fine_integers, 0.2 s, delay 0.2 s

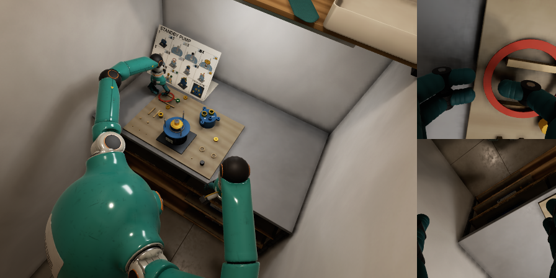R 325 -180 358, 0 0 -100, 0 100 0, 126, tips 0 -75 146, 12 74 147, -12 74 147. L 460 651 22, 2 -5 -100, 60 -80 5, 22, tips 0 20 130, 12 -19 131, -12 -19 131. Base. Camera 72 -377 1145, 36 45 -82, 87 -49 11
32511,-18033,35840,0,31415,6,12610,0,-7488,14559,1152,7362,14674,-1151,7362,14674,45977,65145,2160,29330,9783,23,2213,0,2030,13002,1152,-1890,13098,-1152,-1895,13113,0,0,0

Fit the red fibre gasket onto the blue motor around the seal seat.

32511,-18034,35841,1,31415,6,12610,0,-7487,14560,1152,7360,14675,-1151,7360,14675,45989,65161,4200,29331,9782,23,2192,0,2021,13005,1152,-1848,13086,-1151,-1892,13105,-5,3,-1
